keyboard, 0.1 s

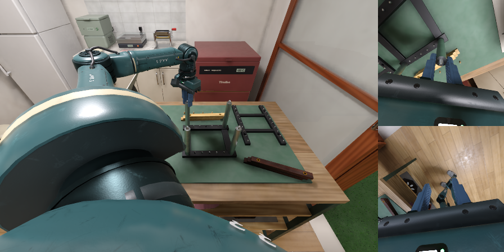R 513 245 -218, -1 100 0, -24 0 -97, 46. L -7 387 573, 0 100 0, -70 0 71, 22. Base. Head 57 43. Camera 567, 0 68 73, 100 0 0

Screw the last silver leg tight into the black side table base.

L> x22
